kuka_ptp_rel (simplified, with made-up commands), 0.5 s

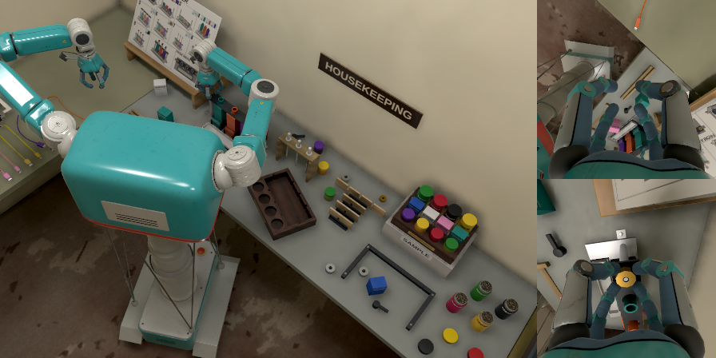R joints 83 21 -67 68 78 -91 144, 532 -40 143, 6 -1 -100, 13 -99 2, 27, tips 0 -20 121, 20 0 121, 0 21 121, -20 0 121. L joints 103 88 -88 123 -69 84 106, 369 321 270, -1 -1 -100, 60 80 -1, 35, tips 0 24 123, 24 0 123, 0 -24 123, -24 0 123. Torso joints 430. Base. Camera -757 -468 1545, 55 8 -83, 19 -98 4

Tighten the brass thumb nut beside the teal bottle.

R: PTP_REL {A1 0.91, A2 0.33, A3 -2.38, A4 0.04, A5 1.59, A6 1.70, A7 -58.97}
R: GRIP(27.1)
R: SET_thumb({thumb_x 0.0, thumb_y 0.6, thumb_z -1.0})
L: PTP_REL {A1 -0.33, A2 -0.06, A3 -0.20, A4 0.10, A5 -0.32, A6 -0.38, A7 0.01}
L: GRIP(34.8)
SET_torso({t1 2.7})
